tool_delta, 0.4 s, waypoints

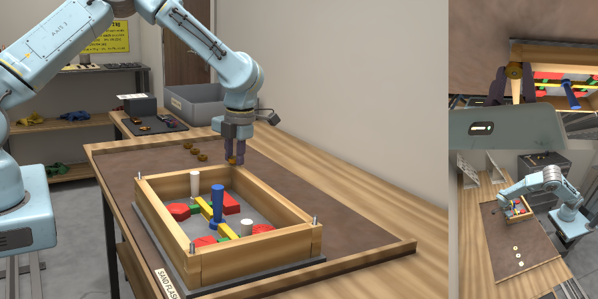R 35 346 960, -1 100 1, 65 1 -76, 28. Base. Camera 445, 0 32 95, 100 -1 0

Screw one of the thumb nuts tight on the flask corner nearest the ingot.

R491498500500500566498 B500500500
